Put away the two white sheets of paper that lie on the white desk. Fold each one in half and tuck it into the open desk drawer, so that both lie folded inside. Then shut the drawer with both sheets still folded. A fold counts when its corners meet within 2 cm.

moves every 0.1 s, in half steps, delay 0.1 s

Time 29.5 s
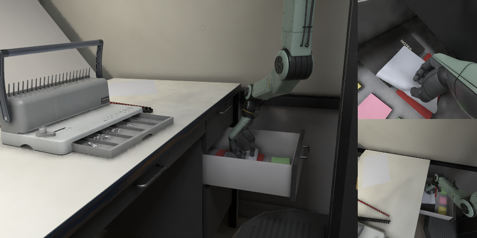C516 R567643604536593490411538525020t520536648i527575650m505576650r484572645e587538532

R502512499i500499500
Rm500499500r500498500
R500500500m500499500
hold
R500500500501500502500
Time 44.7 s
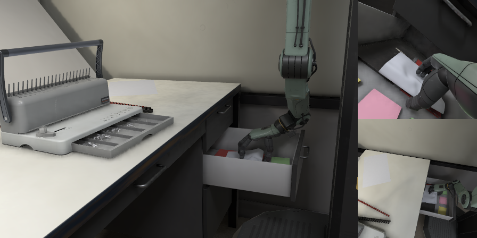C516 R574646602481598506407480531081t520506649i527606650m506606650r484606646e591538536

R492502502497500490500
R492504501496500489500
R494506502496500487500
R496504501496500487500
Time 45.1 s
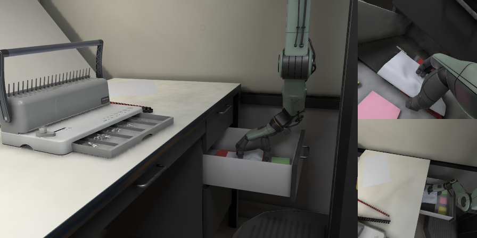C516 R573647603490599503406489532081t520506649i527606650m506606650r484607646e589538534

R498502501
Rt500502500i500499500m500498500r500499500
R504502499t500505500i500495500m500495500r500495500
R508502498t500509500i500492500m500491500r500492500
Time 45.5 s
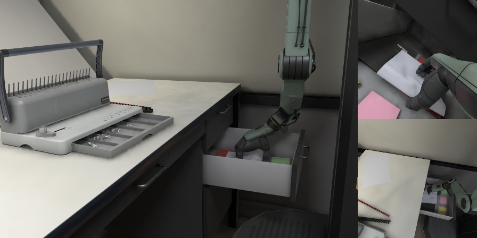C516 R573648603493600502405492532079t520507649i527605650m506605649r484605646e589538533

R510500497t500511500i500490500m500488500r500490500
R510500497500500500500t500511500i500489500m500488500r500489500
R508502498t500511500i500489500m500488500r500489500
R508502498501500502500t500510500i500488500m500488500r500489500
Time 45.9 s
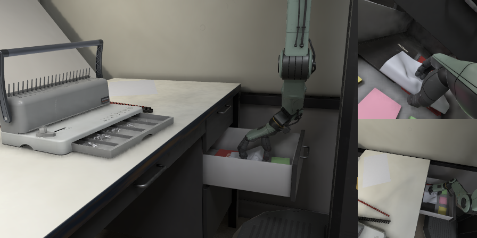C516 R575647602492600503405492532056t520518649i527593650m506594650r484592646e589538533

R510502497t500509500i500494500m500495500r500495500
R510502497t500503500i500494500m500495500r500496500
R510502497500500500500t500504500m500496500
R510502497t500500499i500498500m499500500r500498500
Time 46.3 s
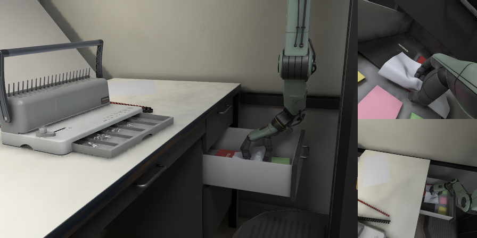C516 R577647601490599503406490532045t520523649i527587651m506587650r484585646e589538533

R510504497500500500500t501513498i500492498m500497499r500495500
R508504498t501523495i500486497m500494498
R510502497501500502500t502526494i500484496m500492498
R510502497t501517496m500494499r500497500
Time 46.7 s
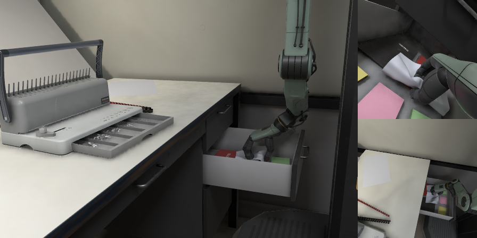C516 R579647601489599504406488532020t520540646i527578649m505581648r484581646e590538534

R510502497501500502500t500504499i500494499m500497500r500496500
R508502498t500497502i500497500m500500501r500496500
Rt500494502i500498501m500500501r500496500
R502502499t500495502i500499501m500500501r500497500
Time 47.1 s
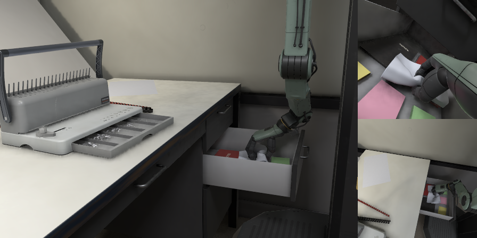C516 R580647600488599504406487532018t520540647i527576649m505579649r484577646e590538535

Rt500496501r500497500
Rr500497499
Rm500499500
Rt499499500
R499502498499500496500t499497501i500502501m500501501r500501500
